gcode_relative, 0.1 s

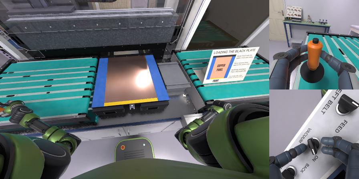R 169 -649 71, -31 13 -94, 72 68 -14, 30, tips 0 -24 129, 12 22 131, -12 22 130. L 432 865 269, 3 98 -17, 100 -3 0, 22, tips 0 20 145, 12 -19 146, -12 -19 146. Base. Camera 104 -8 842, 56 -6 -83, -11 -99 0

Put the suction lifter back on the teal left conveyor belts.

T1 G91 G1 X0.5 Y0.2 Z9.0 A0.0 B0.0 C0.0 S29.9
T2 G91 G1 X0.0 Y0.0 Z0.0 A0.0 B0.0 C0.0 S7.3
